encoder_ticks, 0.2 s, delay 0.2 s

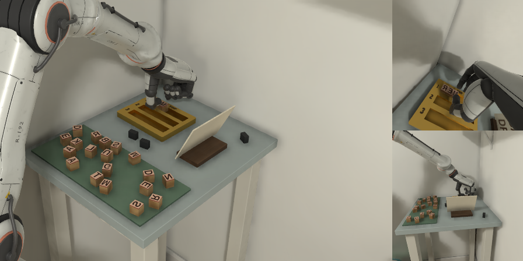R joints -9 27 96 -29 20 37, 776 112 35, 9 12 -99, 98 -19 6, 9, tips 25 45 155, 25 89 157, 9 61 105, -14 57 94, -31 56 83. Torso joints 386. Camera -270 -539 769, 74 38 -55, 49 -87 6
1949,2359,3135,1722,2278,2470,9,25,45,155,25,89,157,9,61,105,-14,57,94,-31,56,83,386

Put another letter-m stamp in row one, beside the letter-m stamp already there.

1953,2259,3233,1733,2279,2457,10,25,44,155,25,89,157,9,61,105,-14,57,94,-30,55,84,386
